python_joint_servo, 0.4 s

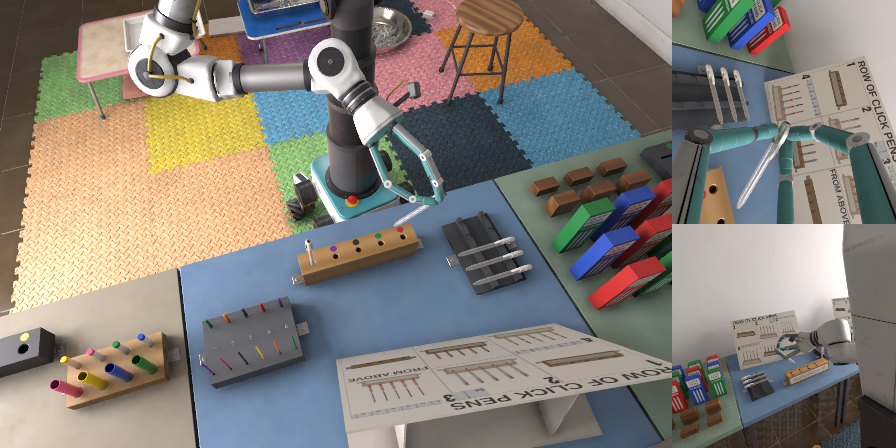R joints -3 41 -49 130 -26 -52 118, 499 -84 953, 84 27 -46, 48 -77 43, 5, tips 0 -13 199, 5 5 198, -5 5 199. Torso joints 447. Camera 827 -406 1556, -50 20 -84, 43 90 -4
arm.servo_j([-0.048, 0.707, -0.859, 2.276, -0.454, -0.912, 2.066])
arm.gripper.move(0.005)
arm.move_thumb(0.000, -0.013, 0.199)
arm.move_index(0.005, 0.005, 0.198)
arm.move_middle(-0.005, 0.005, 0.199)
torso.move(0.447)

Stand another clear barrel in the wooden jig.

arm.servo_j([-0.513, 0.571, -0.331, 2.160, -0.865, -0.304, 2.512])
arm.gripper.move(0.000)
arm.move_thumb(0.000, -0.004, 0.197)
arm.move_index(0.000, -0.001, 0.195)
arm.move_middle(0.002, -0.001, 0.196)
